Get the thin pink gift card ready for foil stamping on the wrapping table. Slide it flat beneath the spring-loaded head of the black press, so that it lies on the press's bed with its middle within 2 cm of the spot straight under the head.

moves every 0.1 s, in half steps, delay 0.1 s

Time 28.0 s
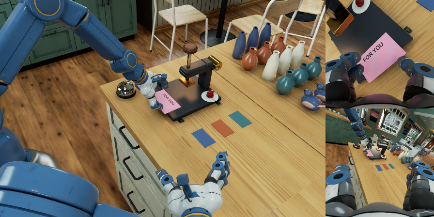C543 R519635346503514599595468502115t500428616i515570617m485570617e472565282 L500684466558579518497525403067t500545615i515456616m485456616e422582439

L494506500496458466500
L496508499496458466500
L498510499496460468500
L500508498496470474500
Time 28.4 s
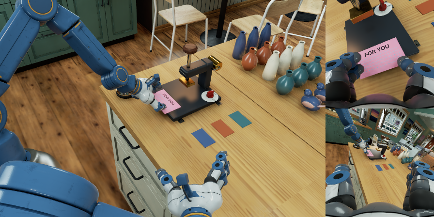C543 R519635346503514599595468502115t500428616i515570617m485570617e472565282 L499686465567564537533518407067t500545615i515456616m485456616e413591450

L500504500498480482500
hold
hold
hold
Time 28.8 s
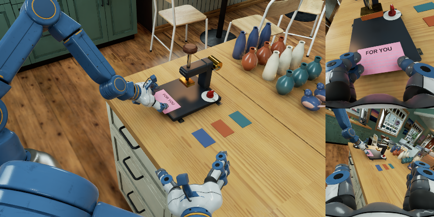C543 R519635346503514599595468502115t500428616i515570617m485570617e472565282 L499687465569558544547512412067t500545615i515456616m485456616e412597454

L502512500500500500500
L505522503
L513516509
L522504515
